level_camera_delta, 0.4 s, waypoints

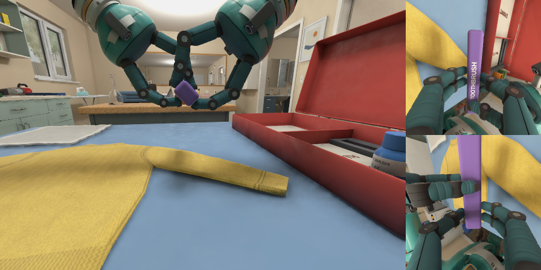R -19 -2 248, -70 71 -10, 70 71 10, 25, tips 0 -22 145, 12 20 146, -12 20 146. L -37 -1 293, 70 71 10, 70 -71 11, 20, tips 0 19 146, 12 -18 147, -12 -18 146. Base. Head -8 15. Camera 146, 0 26 97, 100 0 0

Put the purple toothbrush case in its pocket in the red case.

R500500500500500500486t500512496i500491497m500491497 L500500500499500501484t500489496i500509497m500506499 B500500500 E501500
